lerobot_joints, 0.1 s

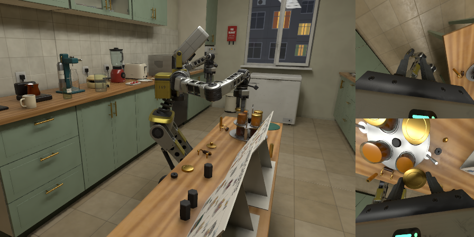R joints 84 51 -71 104 90 -105 38, 435 -232 197, -1 0 -100, 25 -97 0, 57. L joints 87 95 -57 125 -71 114 69, 268 389 273, 0 0 -100, 57 -82 0, 30. Torso joints 333. Base. Camera 166 -1697 557, -8 96 -29, 100 8 1
{"right_j1.pos": 83.9, "right_j2.pos": 50.8, "right_j3.pos": -70.8, "right_j4.pos": 104.3, "right_j5.pos": 90.0, "right_j6.pos": -105.4, "right_j7.pos": 38.1, "right_grip.pos": 51, "left_j1.pos": 87.2, "left_j2.pos": 94.7, "left_j3.pos": -57.0, "left_j4.pos": 124.9, "left_j5.pos": -71.3, "left_j6.pos": 114.3, "left_j7.pos": 69.1, "left_grip.pos": 28, "t1.pos": 332.5, "forward.pos": 0.0, "left.pos": 0.0, "turn_left.pos": 0.0}

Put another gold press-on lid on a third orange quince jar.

{"right_j1.pos": 86.0, "right_j2.pos": 40.8, "right_j3.pos": -73.5, "right_j4.pos": 95.9, "right_j5.pos": 88.4, "right_j6.pos": -104.3, "right_j7.pos": 39.6, "right_grip.pos": 42, "left_j1.pos": 87.2, "left_j2.pos": 94.7, "left_j3.pos": -56.9, "left_j4.pos": 124.8, "left_j5.pos": -71.2, "left_j6.pos": 114.4, "left_j7.pos": 69.1, "left_grip.pos": 28, "t1.pos": 331.7, "forward.pos": 0.0, "left.pos": 0.0, "turn_left.pos": 0.0}
